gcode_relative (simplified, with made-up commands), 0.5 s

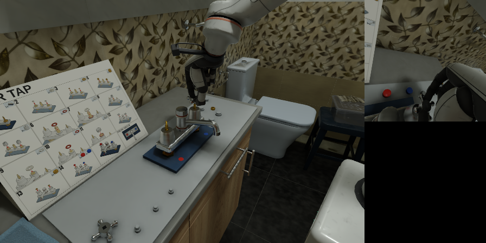R 618 16 138, 2 0 -100, 85 -53 1, 10, tips 24 43 155, 26 86 157, 9 64 89, -14 62 80, -31 59 72. Base. Camera 192 515 453, 60 -61 -52, -72 -69 -2

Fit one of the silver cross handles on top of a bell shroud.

G91 G1 X0.5 Y0.1 Z-8.1 A0.0 B0.0 C0.0 S0.0
